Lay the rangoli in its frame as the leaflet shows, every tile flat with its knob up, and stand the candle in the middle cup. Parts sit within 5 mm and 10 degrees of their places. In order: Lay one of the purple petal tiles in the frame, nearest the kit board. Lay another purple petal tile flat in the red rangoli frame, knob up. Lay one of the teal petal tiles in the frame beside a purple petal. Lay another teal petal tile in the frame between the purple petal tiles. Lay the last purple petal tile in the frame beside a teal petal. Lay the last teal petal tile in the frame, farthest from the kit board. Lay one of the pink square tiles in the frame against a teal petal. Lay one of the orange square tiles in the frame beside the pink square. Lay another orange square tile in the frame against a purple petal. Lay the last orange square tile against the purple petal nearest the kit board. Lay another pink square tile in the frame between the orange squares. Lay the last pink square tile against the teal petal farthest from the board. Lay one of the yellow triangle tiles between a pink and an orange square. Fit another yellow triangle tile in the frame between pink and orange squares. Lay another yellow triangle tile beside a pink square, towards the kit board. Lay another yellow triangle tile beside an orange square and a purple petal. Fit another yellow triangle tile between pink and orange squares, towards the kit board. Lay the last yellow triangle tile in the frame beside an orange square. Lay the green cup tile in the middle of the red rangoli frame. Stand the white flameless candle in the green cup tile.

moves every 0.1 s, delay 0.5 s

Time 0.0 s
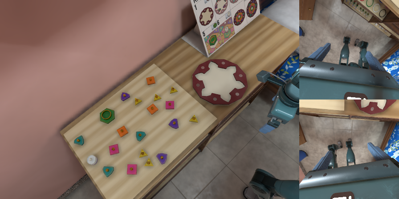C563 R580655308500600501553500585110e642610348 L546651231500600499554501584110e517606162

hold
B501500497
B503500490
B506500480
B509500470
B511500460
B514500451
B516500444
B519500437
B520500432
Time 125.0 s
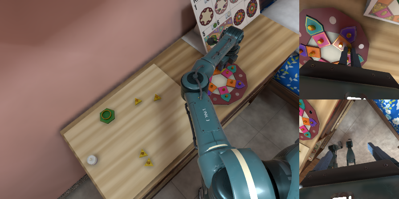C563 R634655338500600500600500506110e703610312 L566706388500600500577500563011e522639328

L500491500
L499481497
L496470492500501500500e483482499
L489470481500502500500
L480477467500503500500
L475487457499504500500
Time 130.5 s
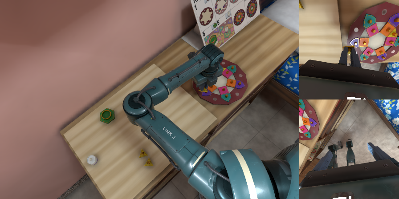C563 R634655338501600500600499506110e703611312 L541691359500600499591501542011e483631311

L507520523501502500497
L503518512501501500497
L501513505501501500497
L500507501501501500497
L499503500500500500497
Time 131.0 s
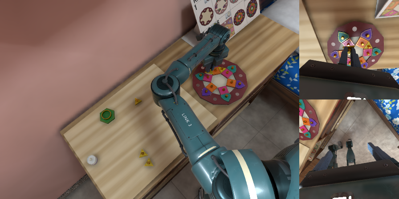C563 R634655339501600500600499506110e703611312 L550695382500600499593500538011e503633324

L499501500500500500497
L500500500500500500497
L500500500500500500497
L500500500500500500497
L500501500500500500497
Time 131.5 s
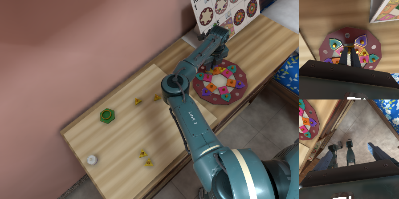C563 R634655338500600500600499506110e703611312 L551701385500600500593500536011e506636325

L500502499500500500497
L500504499500500500497
L500507500500500500497
L500508500500500500497
L500508500500500500497e502499501
L500507500500500500497e502499501
L500505500501500500497
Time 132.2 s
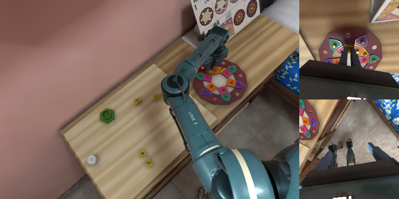C563 R634655338500600500600500506110e703611312 L551702384500600500593500536011e506637325

L501504500500500500497
L500502500500500500497
L500501500500500500497
L500500500
hold
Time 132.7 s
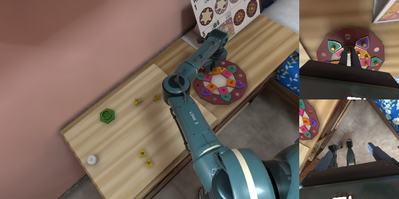C563 R634655339500600500600500506110e703610312 L551706385500600500593500536011e507638325

L500500500500500500510
L500500500500500500509
hold
hold
L500497500
L500491500
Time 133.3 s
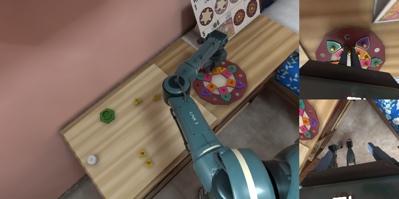C563 R634655339500600500600500506110e703610312 L551706385500600500593500536012e507638325

L498482499
L493472496500501500500
L482470490500502500500
L468477483500503500500
L458486478500504500500
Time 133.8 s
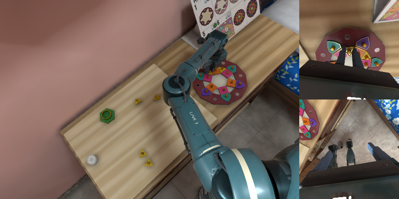C563 R634655339500600500600499506110e703610312 L551706385500600500593500536020e507637325

L455494476500504500500e460493473
L454499476500504500500
L454500476499504500500
L453500475499504500500
L453500475500504500500
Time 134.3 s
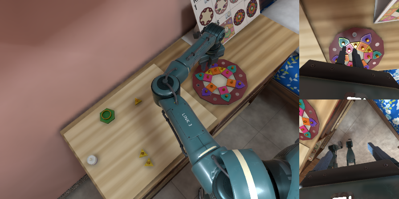C563 R634655339500600500600500506110e703610312 L541693380500600500595500533020e492632318

L454501476500504500500
L453501476499504500500
L457502477500503500500e482494469
L461505479500503500500
L471508484500504501500
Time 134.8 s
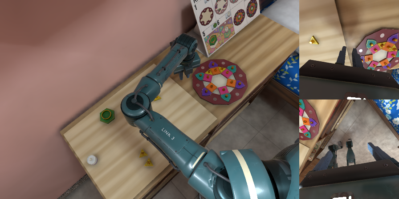C563 R634655339500600500600500506110e703610312 L512692366500600501597500524020e473630301

L483512491
L492511497500501500500
L497506499
L500503500
hold
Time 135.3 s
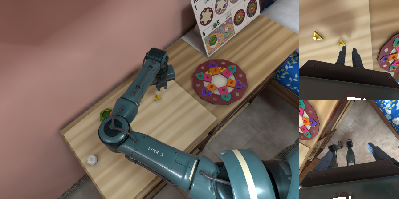C563 R634655338500600500600500506110e703610312 L490693356500600500598499518020e463629285

hold
hold
L500505500
L500511500
L500516500
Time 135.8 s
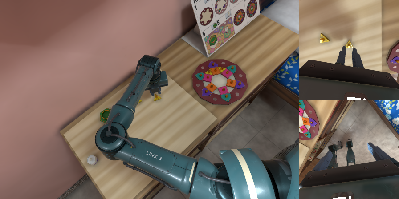C563 R634655338500600500600500506110e703610312 L487697354500600500599500516020e462630284

L500517500
L500515500
L500510500
L500505500
hold
